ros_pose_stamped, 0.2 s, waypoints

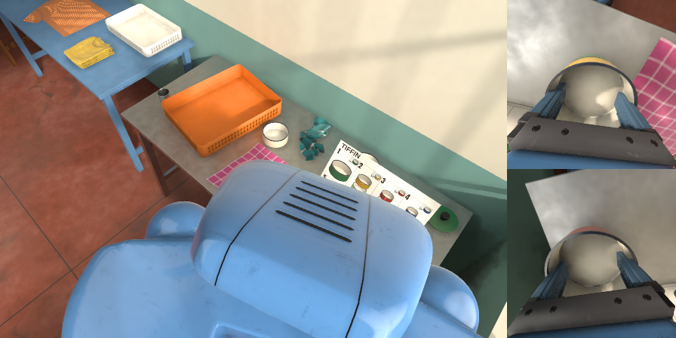R 340 -350 61, 0 0 -100, 46 89 0, 87. L 541 37 80, 0 0 -100, 36 93 0, 88. Base. Camera -133 16 1298, 56 17 -81, 28 -96 -1
right_pose: {position: {x: 0.3401, y: -0.3504, z: 0.0610}, orientation: {x: -0.235, y: -0.972, z: -0.002, w: 0.001}}
right_gripper: {position: 0.0872}
left_pose: {position: {x: 0.5410, y: 0.0370, z: 0.0803}, orientation: {x: -0.182, y: -0.983, z: -0.001, w: 0.001}}
left_gripper: {position: 0.0878}
base: {forward: 0.0000, left: 0.0000, turn_left: 0.000}

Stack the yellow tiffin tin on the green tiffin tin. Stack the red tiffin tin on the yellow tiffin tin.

right_pose: {position: {x: 0.3404, y: -0.3504, z: 0.0614}, orientation: {x: -0.235, y: -0.972, z: -0.002, w: 0.002}}
right_gripper: {position: 0.0938}
left_pose: {position: {x: 0.5402, y: 0.0367, z: 0.0720}, orientation: {x: -0.182, y: -0.983, z: 0.001, w: 0.002}}
left_gripper: {position: 0.0778}
base: {forward: 0.0000, left: -0.0003, turn_left: 0.000}
